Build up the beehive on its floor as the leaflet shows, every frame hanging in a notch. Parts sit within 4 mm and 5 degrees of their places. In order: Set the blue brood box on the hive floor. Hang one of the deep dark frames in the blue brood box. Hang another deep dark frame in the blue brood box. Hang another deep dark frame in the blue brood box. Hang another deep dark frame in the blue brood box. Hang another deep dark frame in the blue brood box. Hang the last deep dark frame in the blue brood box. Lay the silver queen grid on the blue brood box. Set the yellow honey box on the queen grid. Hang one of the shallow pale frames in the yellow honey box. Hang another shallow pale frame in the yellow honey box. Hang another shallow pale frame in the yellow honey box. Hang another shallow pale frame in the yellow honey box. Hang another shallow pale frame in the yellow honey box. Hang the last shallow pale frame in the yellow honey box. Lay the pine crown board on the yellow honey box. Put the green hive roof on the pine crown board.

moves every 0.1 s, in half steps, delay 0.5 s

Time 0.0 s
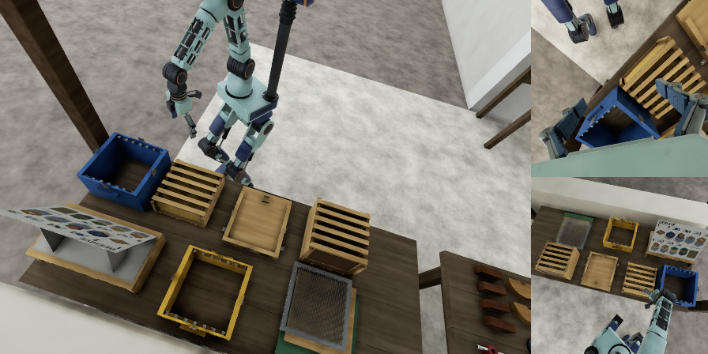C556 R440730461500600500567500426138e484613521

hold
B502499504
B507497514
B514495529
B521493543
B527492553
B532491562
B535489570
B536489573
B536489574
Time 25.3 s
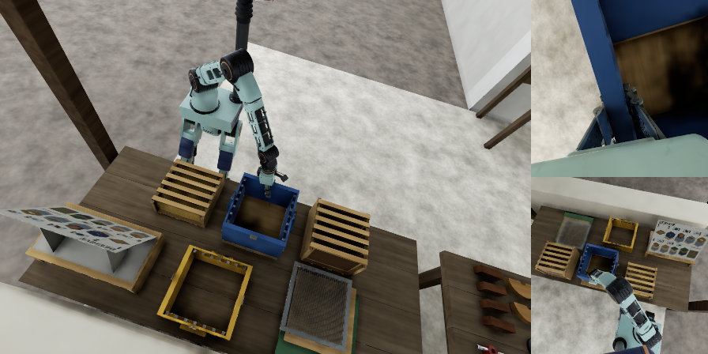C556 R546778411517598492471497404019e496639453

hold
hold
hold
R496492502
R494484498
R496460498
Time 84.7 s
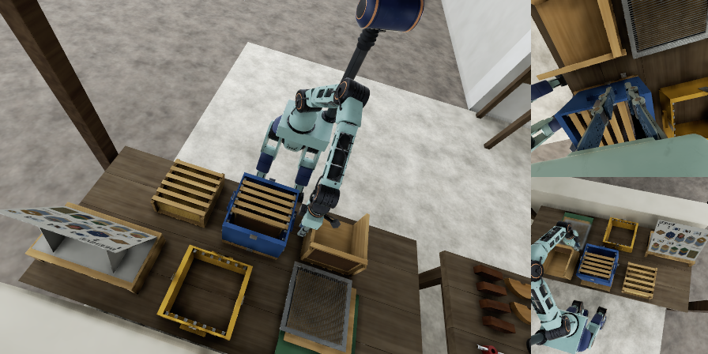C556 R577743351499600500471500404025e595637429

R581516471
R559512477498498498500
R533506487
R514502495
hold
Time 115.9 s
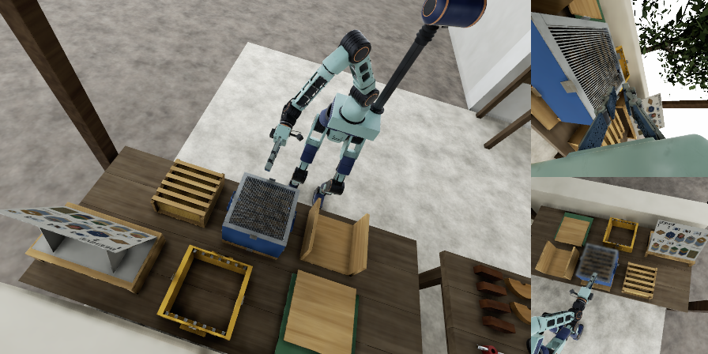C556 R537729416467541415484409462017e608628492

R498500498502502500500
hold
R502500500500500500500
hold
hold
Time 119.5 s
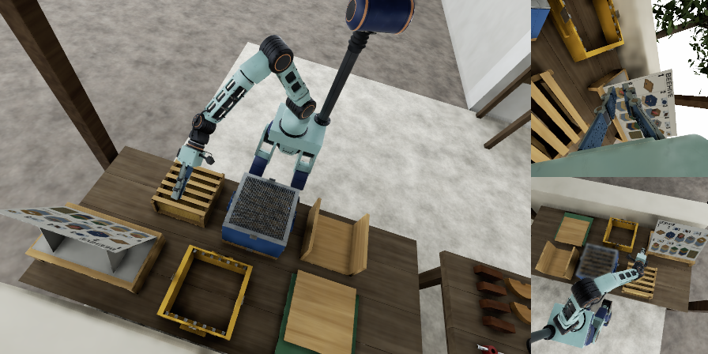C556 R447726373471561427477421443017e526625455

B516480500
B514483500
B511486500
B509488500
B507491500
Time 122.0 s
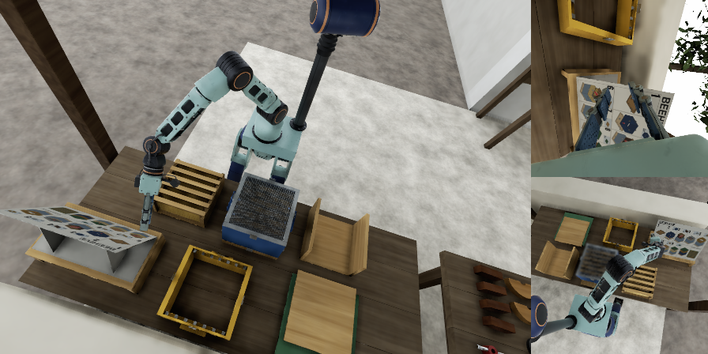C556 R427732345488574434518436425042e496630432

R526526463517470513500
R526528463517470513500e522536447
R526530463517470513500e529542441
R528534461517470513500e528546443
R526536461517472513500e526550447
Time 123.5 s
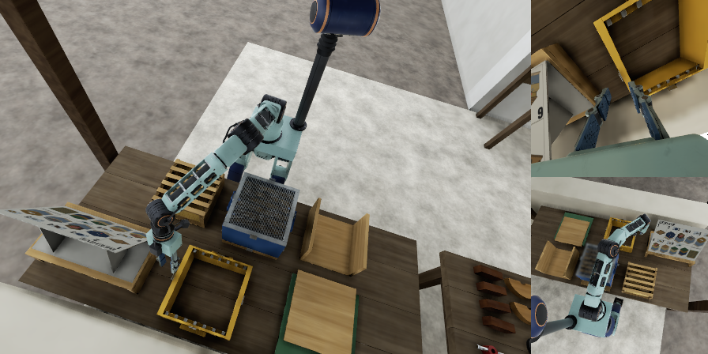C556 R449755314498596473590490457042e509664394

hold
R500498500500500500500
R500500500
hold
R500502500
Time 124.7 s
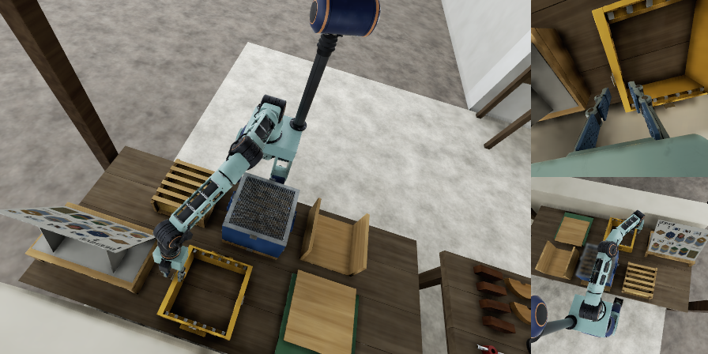C556 R453763308494598481596500471042e510676389

R500566500
R500572500
R500568498
R500556500
R500540500
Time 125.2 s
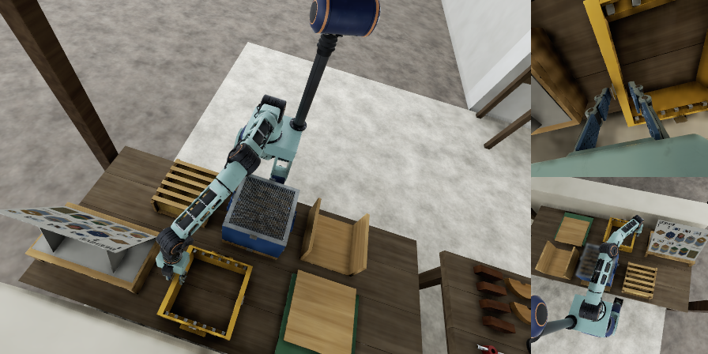C556 R452778308495598481596500471042e509684387

R500518500
hold
R500500500
hold
R500500500500500500460
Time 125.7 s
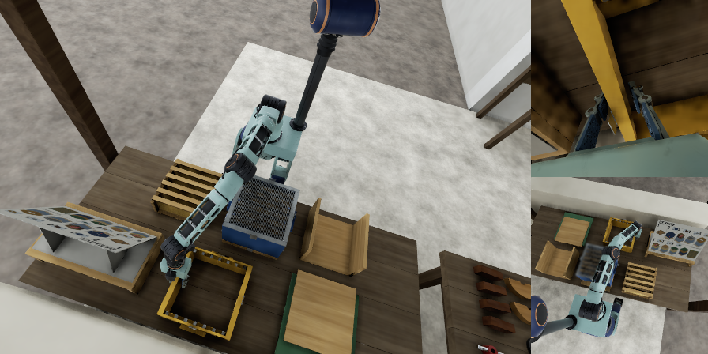C556 R453795308495598481596500471042e507697387

R500500500500500500460
R500500500500500500460
hold
hold
hold
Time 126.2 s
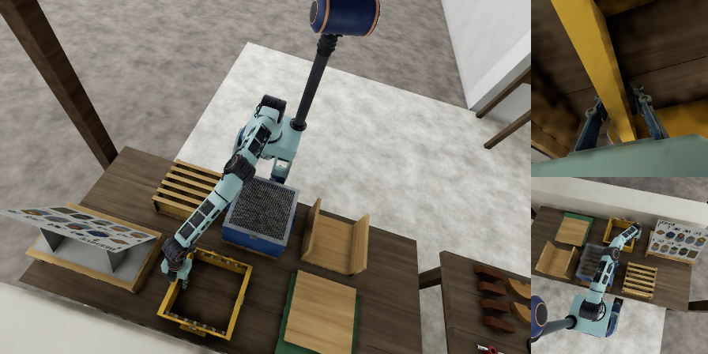C556 R453798308494598481596500471042e506699387

R500498500
R500486500500500502500
R500470500500500500500
R500454498500498498500
R502446498498498494500e484462507
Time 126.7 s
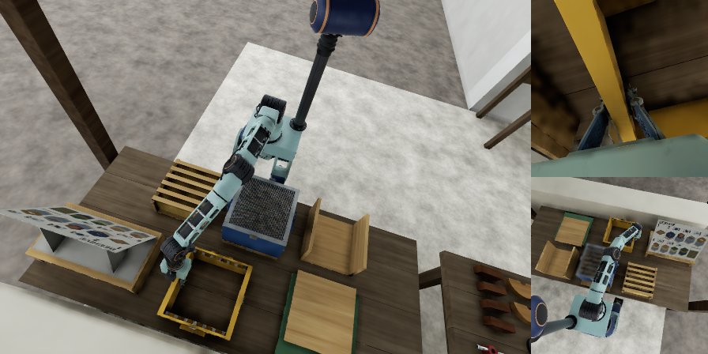C556 R453798308496598480596498472020e505699387

R504448498495500488500e481462513
R500448500e482468511
R500468504e484484507
R502484502e488494505
hold
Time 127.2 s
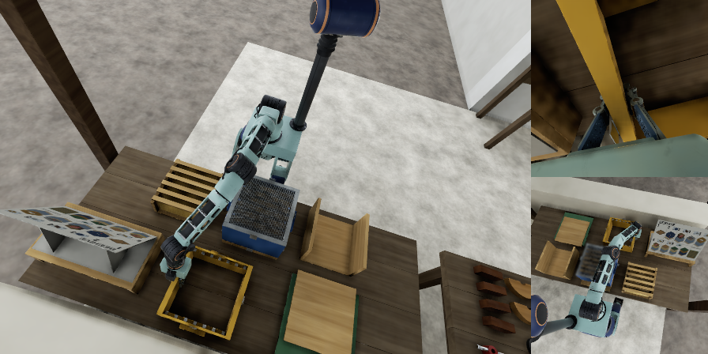C556 R452794308493598482596501472020e507695387

R502494500498500490500
R500492502495500486500
hold
hold
R504494500498500492500
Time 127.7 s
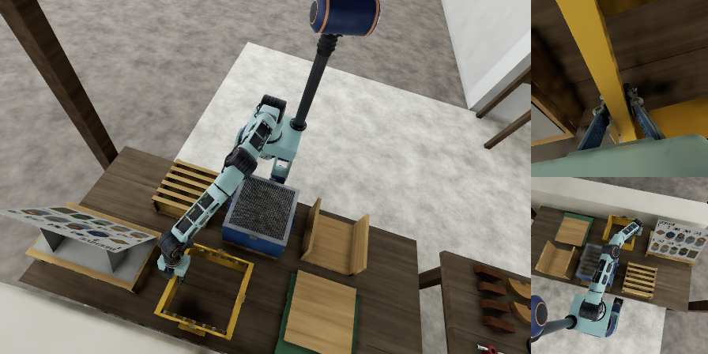C556 R452785308495598481596499472020e507689387

hold
R504484504498500490500
R506468506
R510442506
R514420507
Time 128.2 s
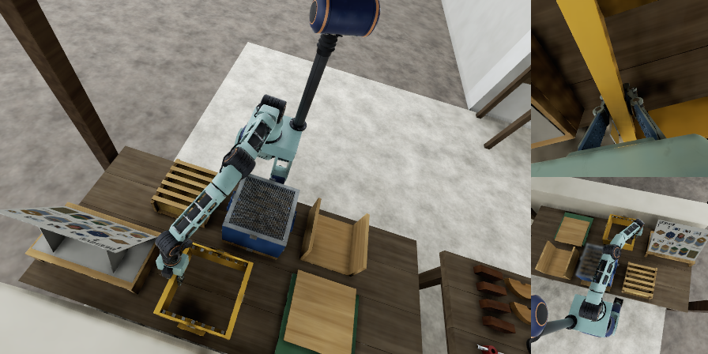C556 R452785308498598480596496472020e505689388

R516404509
R519398513
R518400511
R516398511
R516398511498500492500
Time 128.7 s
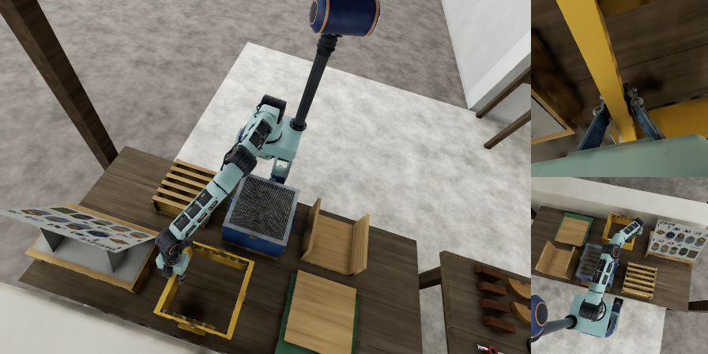C556 R453780308498598480596496472020e507685388

R516398511498498492500e513448523
R523404513498492492500e513450523
R529414517498484492500e511448528
R537436520498476492500e513452529
R545466524500472492500e515456529
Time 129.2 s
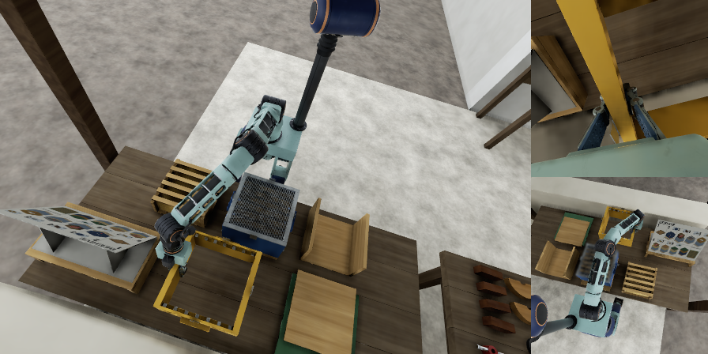C556 R458754311499598480596495472020e514667391

R549488526500468492500e515462527
R549494526500468492500e513466527
R549492528500468490500e509470526
R549492528502470490500e507472526
R549494528502470490500e505476524
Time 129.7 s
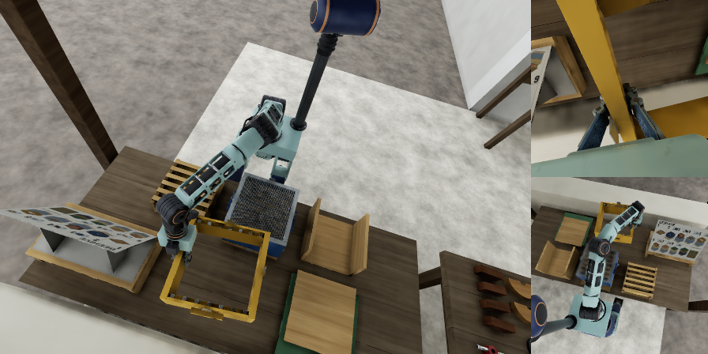C556 R464732314501598478599495484020e520653396

R549494528502468492500e505478522
R549494530504468492500e503480520
R547492528504468492500e503482520
R547492528504470492500e503482518
R549494528504468492500e503484518
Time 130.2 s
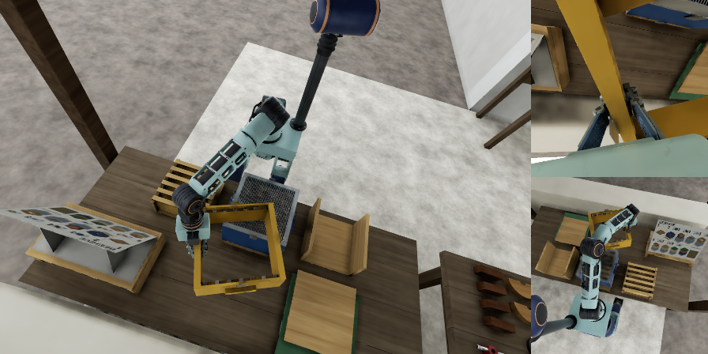C556 R477731321507597479599497516020e526642403

R549494528504468492500e501486516
R549494528506468492500e501488514
R547494528506470492500e503490512
R549494528506468492500e503490512
R547494528506468494500e503492512
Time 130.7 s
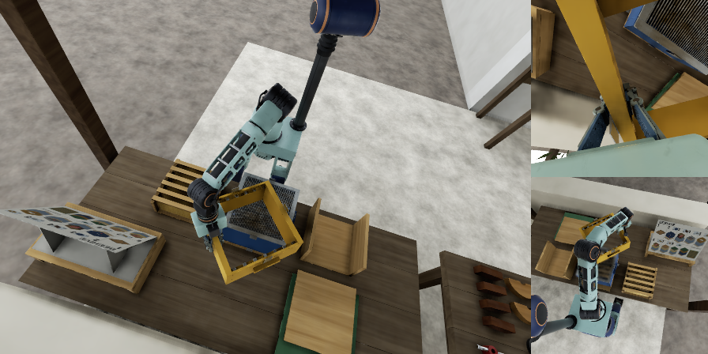C556 R490731328512597481589498546020e531634409

R547494530506468494500e508494510
R549494530508468494500e518496505
R547494528508468496500e520496503
R547494526508470496500e514496505
R547496528508470496500e508496508
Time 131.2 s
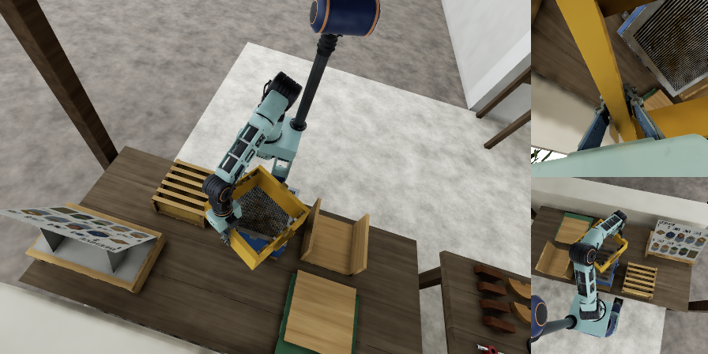C556 R503731335517597484570499572020e534628415

R549498530508472496500e508496508
R555508532512478497500e512496507
R545520526512488497500e510500500
R521530513512496497500e505510484
R502526504e501514478
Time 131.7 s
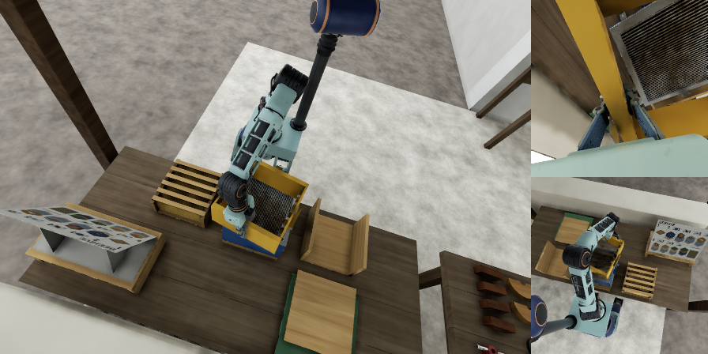C556 R516731342521597490544500590020e538625420

Re499512484
hold
hold
R500496502510500500500
R500498502512500499500
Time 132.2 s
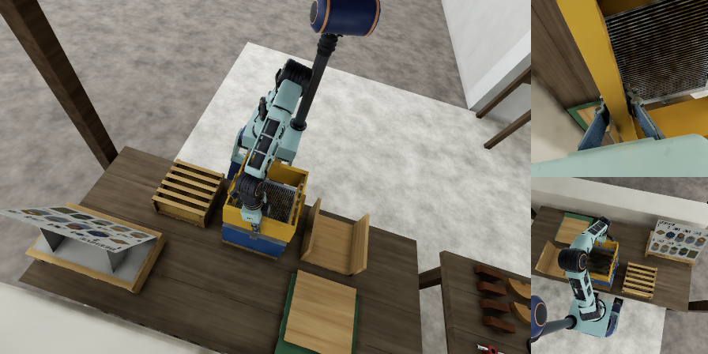C556 R528736349521598494528500596020e541623423

R502502500512500501500
R500508498510500502500
R500512500
R500510502e514510489
R500508502510500498500
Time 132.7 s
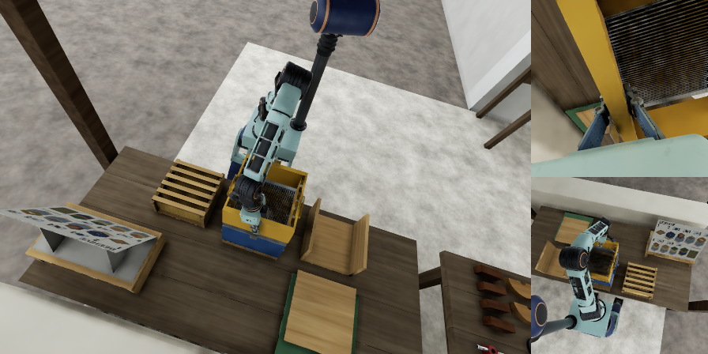C556 R527737349521598496528498596020e541624422

R502510502
R498512502
R500510502
R500508502
R500508502510500498500
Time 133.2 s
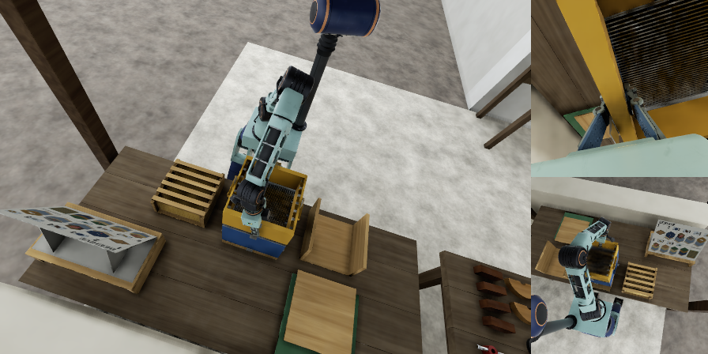C556 R527741348519598497528497596020e543626419

R500504502
hold
R500500502
hold
R500494500508500498500
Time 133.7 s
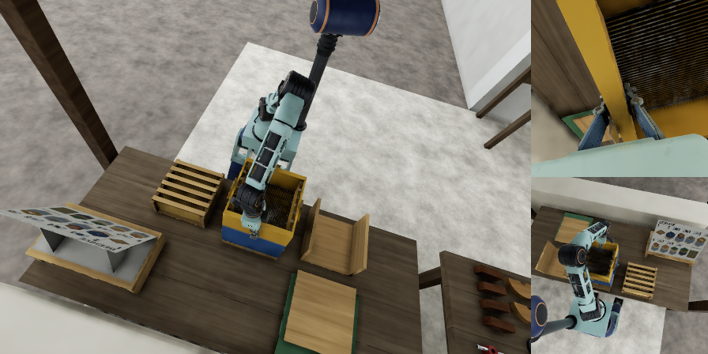C556 R528745348519598499528496596020e544628417

hold
hold
hold
R500500500500500500525
hold
hold
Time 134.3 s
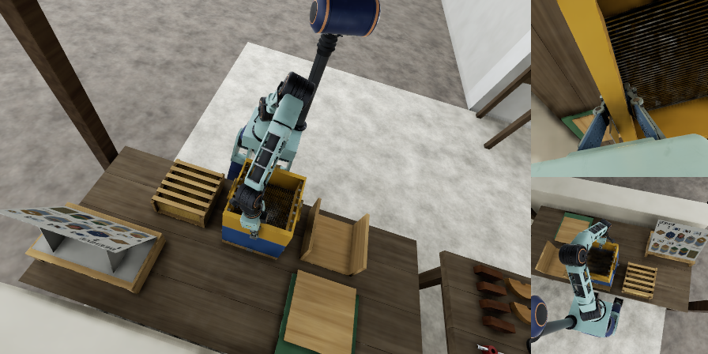C556 R528746348520598499528495596020e543628416

hold
hold
R500490502502500502500
R500478502
R502456502
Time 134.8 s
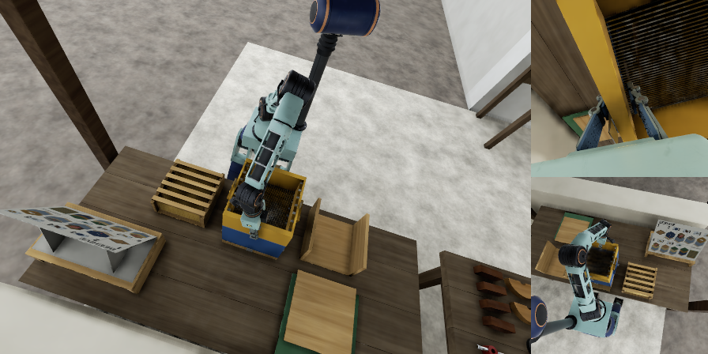C556 R528745348520598497528497596039e543628417

R500434500
R500418500
R500412500
R500412500500500498500
R500418500
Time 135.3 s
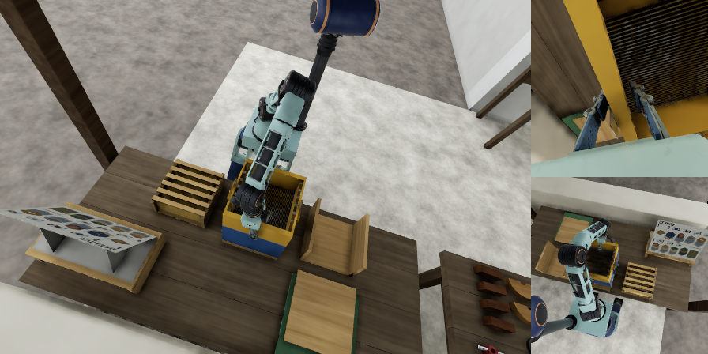C556 R528742349519598499528495596045e544627417

R500436498
R502458498
R502480500
R500494500
hold
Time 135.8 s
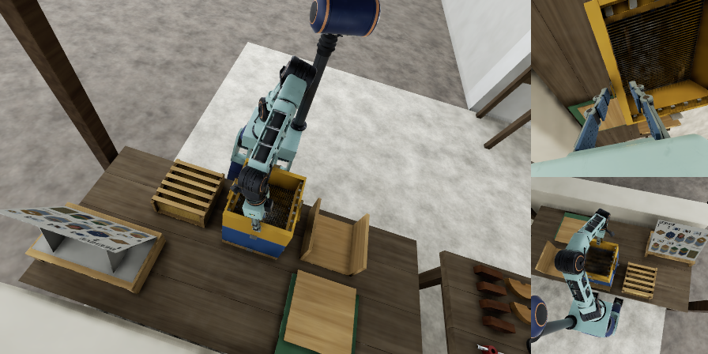C556 R528720349520598499528496596045e544622426

hold
hold
B493500500
B480500499
B464500499
R500496504498500500500 B452499499
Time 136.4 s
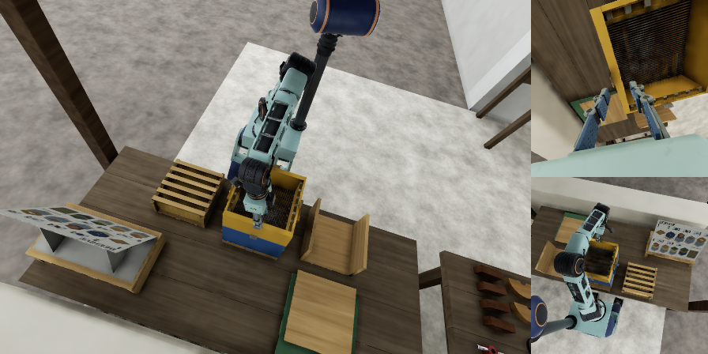C556 R528712348520598499528495596045e543620429

B446499498
B448499498
B456500498
B469500499
B485500500
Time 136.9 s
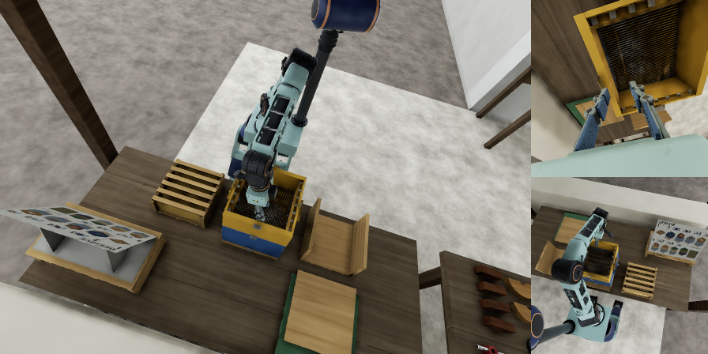C556 R530712358520598499528495596045e545620436

hold
hold
hold
hold
hold
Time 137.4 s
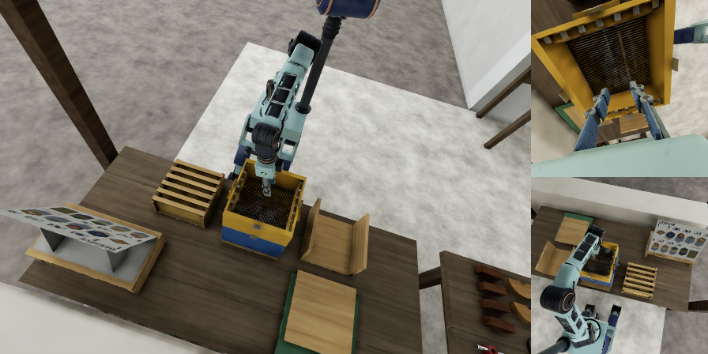C556 R536711382520598498529496596045e552620461

hold
R486500511500500500487
R471502521500500502500
R450502538500500504500
R434502551500500506500
R424502559500500506500
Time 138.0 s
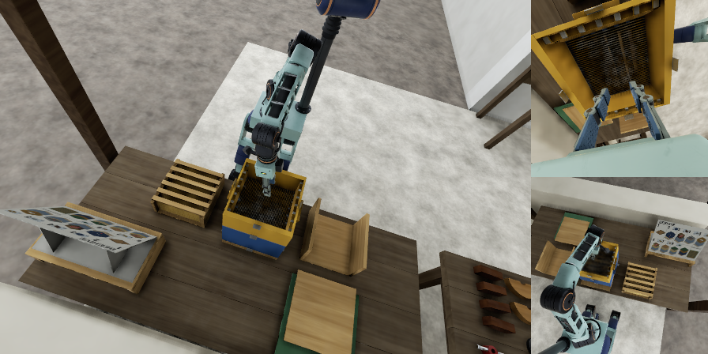C556 R535712381520598498529496596045e552620461

R419504564502500506500
R417504564502500506500
R415504562500500508500
R417506564500500508500
R419516564502500506500
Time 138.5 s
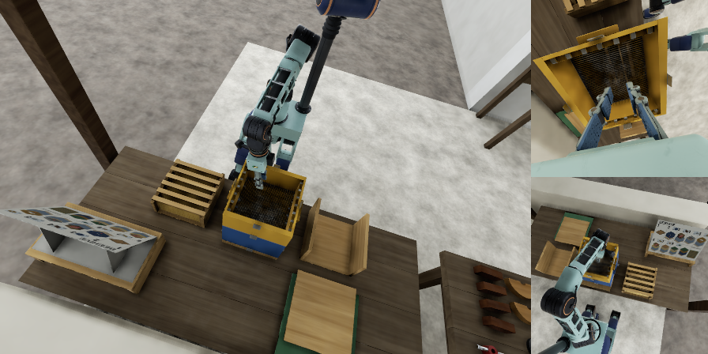C556 R526712388517598498529496596032e549617465

R426538557502500506500
R434560549502500506500
R440572545500500506500e491514468
R442574543500498506500e498520452
R444574542500498506500e501528440
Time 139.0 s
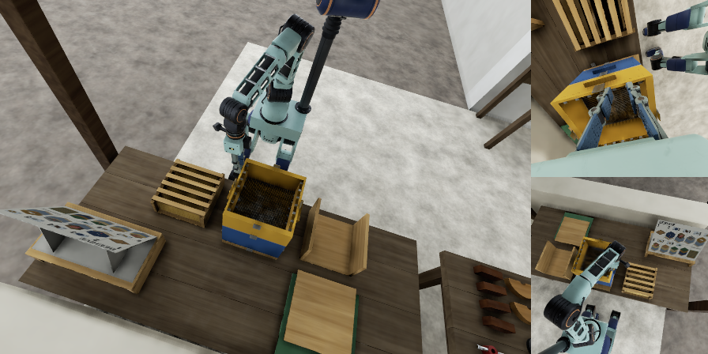C556 R503713406512599499529498596032e544614473

R442576545500500506500e493532438
R442576545500500506500
R442576545500500506500
R442576545500500506500
R444572542500500506500
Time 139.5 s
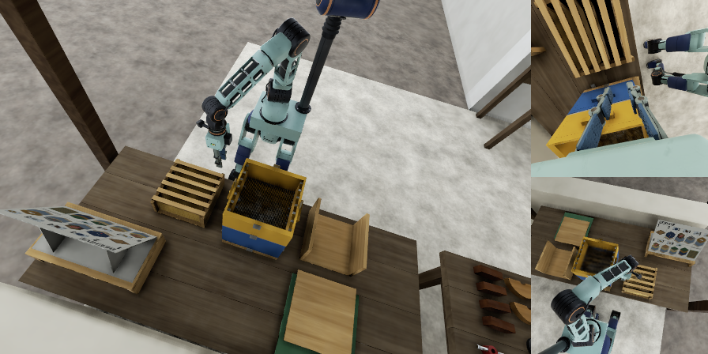C556 R485729419508600499529498596032e541617467

R446570542
R452564538500500504500
R463550528500500504500
R477532517500500504500
R488516509
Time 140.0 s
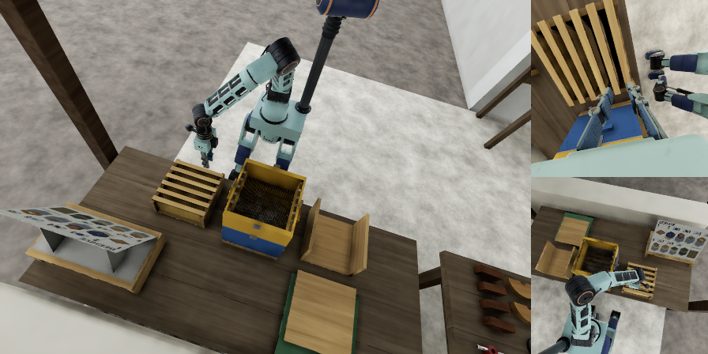C556 R469750431503600500528499596032e533626453

hold
R500498500
hold
hold
hold
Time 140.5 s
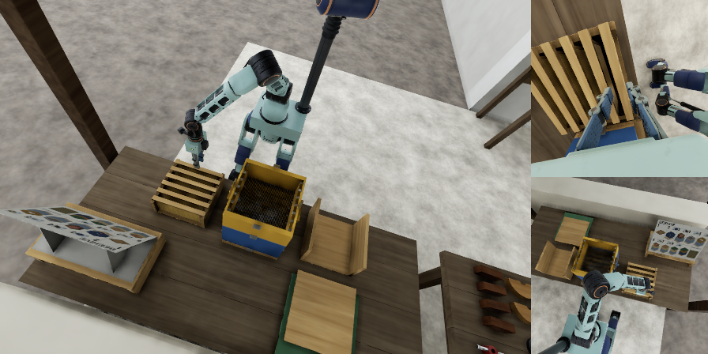C556 R458765440501600500528500596032e520634447

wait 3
R500514498
R500528498
R500538498
R498540498
R500536500
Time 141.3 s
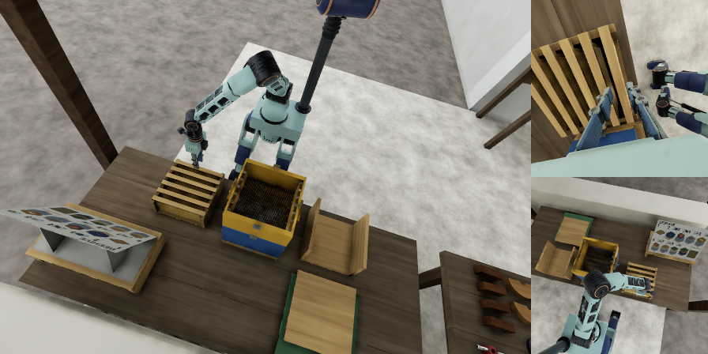C556 R457766440500600500528500596032e520634447

R500528500
R500516500
R500504500
hold
hold
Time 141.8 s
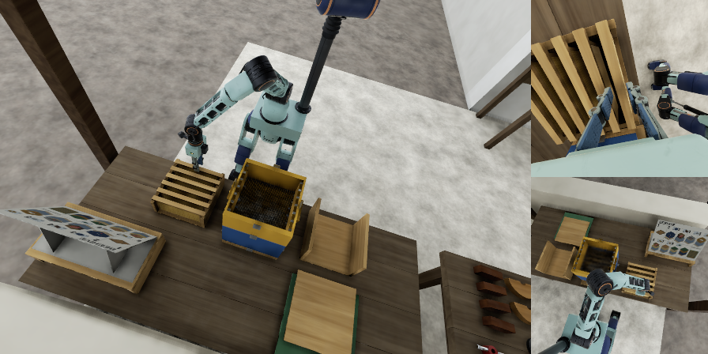C556 R457773440500600500528500596032e516638444

R500500500500500500467
hold
hold
hold
hold
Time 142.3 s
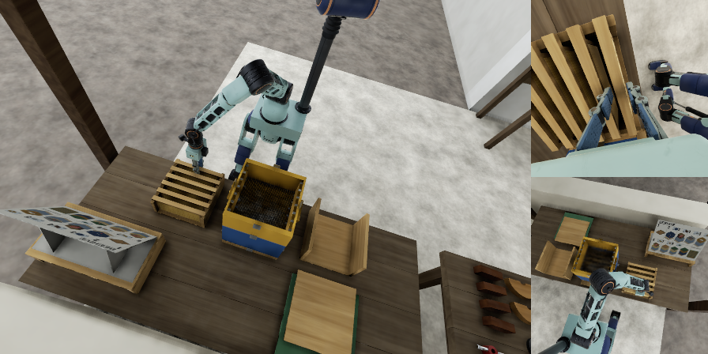C556 R457777440500600500528500596032e514640443

hold
R500498500
R500484500
R500464500e515478515
R500436500e527464523
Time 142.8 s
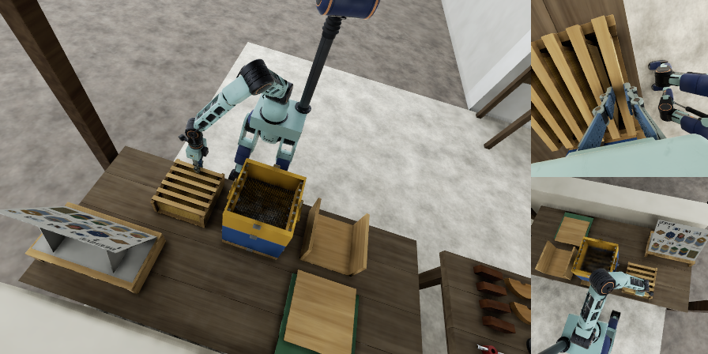C556 R457777440500600500528500596021e514640443

R500414500e539456528
R504402498e545454534
R506398498
R512396493
R518398493e559468525
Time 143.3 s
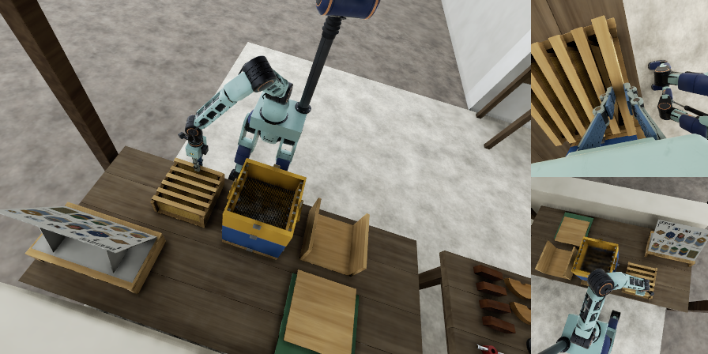C556 R457772440500600500528500596021e516638445

R524398491e569480511
R529400487e572488503
R531400485e572494497
R533400483e568500495
R533400483e562504495
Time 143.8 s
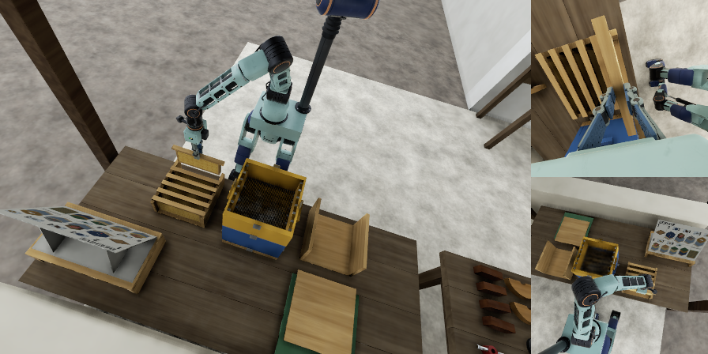C556 R459744439500600500528500596021e528626455

R535404482e554502502
R545408480e554504500
R557418474e558510498
R573436465e562510505
R584454460
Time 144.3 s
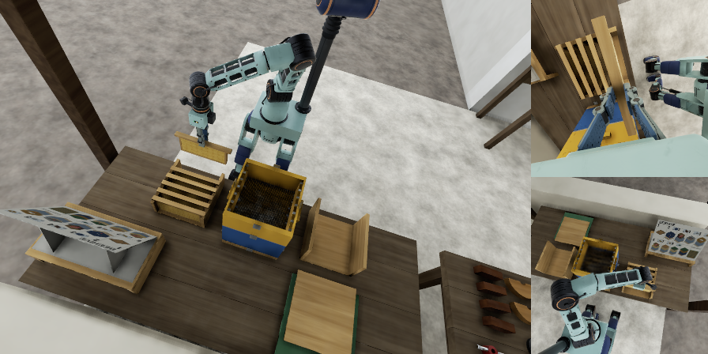C556 R467717436500600500529500596021e547622457

R592476458
R598492456
R598500456
R596500456
R596500458
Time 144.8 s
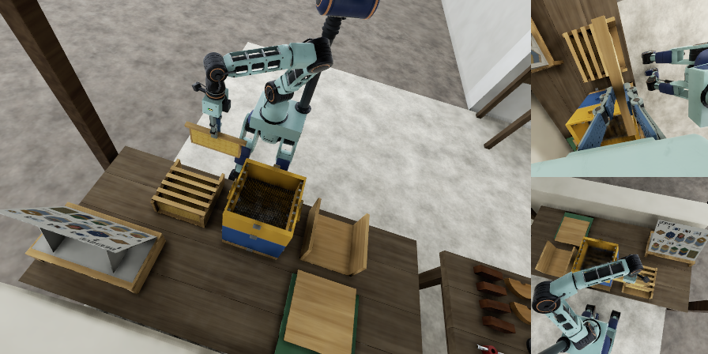C556 R483695429500600500529500596021e564623459

R596500458
R596502458e551520518
R594502458e545518518
R592500460
R584500462
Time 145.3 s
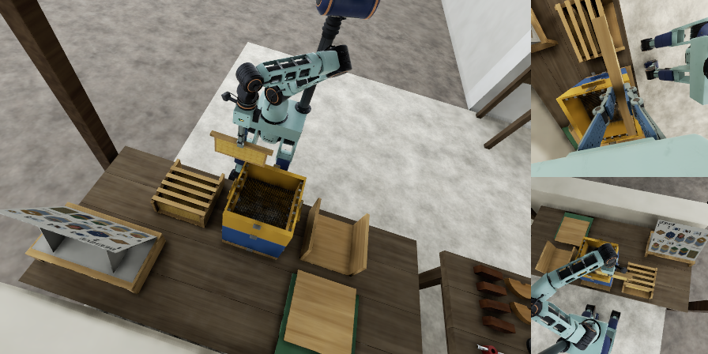C556 R509693417499600500529500596021e583628462

R563500471e517504515
R541500480e505496514
R520498491
hold
hold
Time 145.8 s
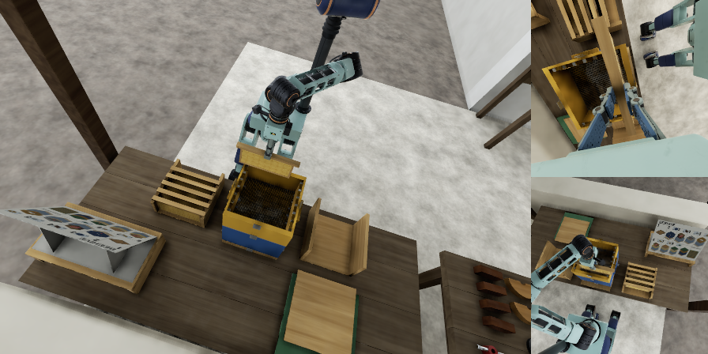C556 R535693406499600500529500596021e597634466

hold
hold
R498516500
R500536500
R500560498
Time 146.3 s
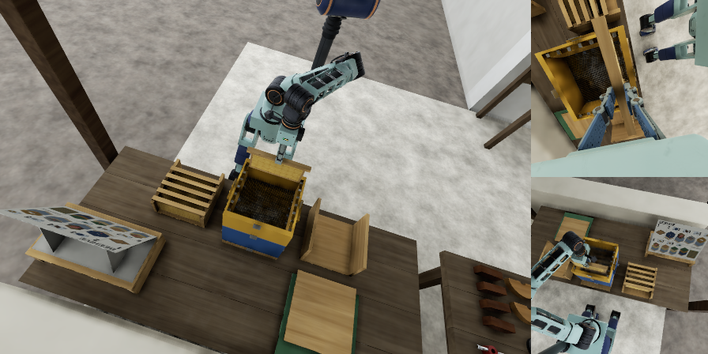C556 R543693403500600500528500596021e600635469

R500576498
R500586500
R502586500
R500568500
R500544500
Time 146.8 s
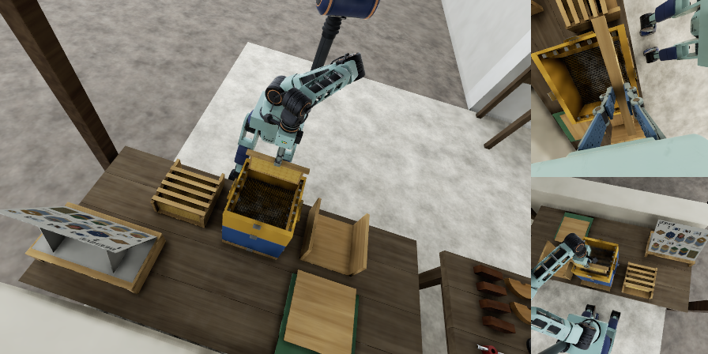C556 R543699402500600500528500596021e600636468

R500520500
hold
hold
R500506500
R500512502
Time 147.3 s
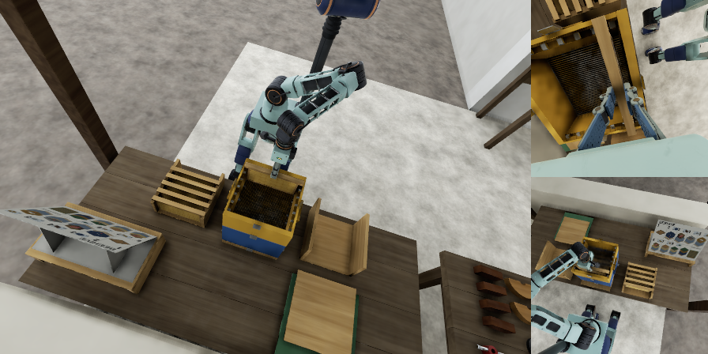C556 R543719402500600500528500596021e604642465

R500516502
R500516500
R500514500
R500512500
R500508500
hold
